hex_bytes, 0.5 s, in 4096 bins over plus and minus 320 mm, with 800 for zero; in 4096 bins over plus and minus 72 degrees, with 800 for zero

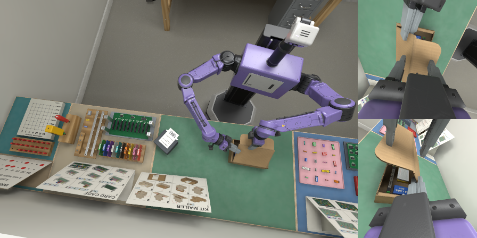R 332 1101 137, 86 31 -41, -11 -68 -73, 5. L 396 1051 175, -3 99 -17, 17 17 97, 60. Base. Camera 1243, -2 96 29, 100 2 0

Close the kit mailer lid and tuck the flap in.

7F379680A7857FE6DAFA47FD7F691D9357FD8005DF800800800
